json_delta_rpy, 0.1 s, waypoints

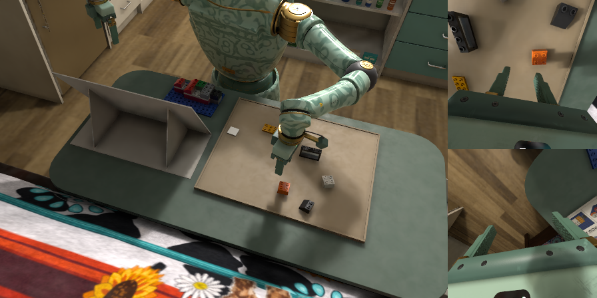R 455 -332 183, 0 0 -100, 35 94 0, 110. L 590 417 79, -1 -1 -100, 100 -4 -1, 48. Base. Camera 1272 590 957, -56 -31 -77, -50 87 2

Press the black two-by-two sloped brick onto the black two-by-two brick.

{"right": {"position": {"x": -0.3, "y": 0.8, "z": 0.4}, "rotation": {"roll": 0.3, "pitch": 0.1, "yaw": 0.8}}, "left": {"position": {"x": 37.2, "y": 71.0, "z": -6.0}, "rotation": {"roll": 0.5, "pitch": -0.4, "yaw": -0.3}}, "base": {"forward": 0.1, "left": -0.4, "turn_left": 0.0}}
